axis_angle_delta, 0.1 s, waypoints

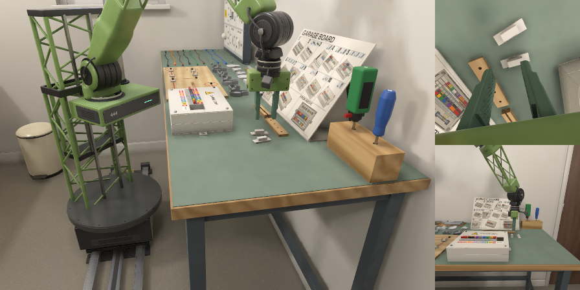R 866 -69 56, 0 0 -100, -81 -59 0, 37. Base. Camera 1187 -833 377, -48 76 -45, 84 54 0

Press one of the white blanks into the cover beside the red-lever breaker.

position: -1.1 -0.1 -2.4; rotation: -0.04 -0.05 1.00 1.8
base: 0.0 0.0 0.0
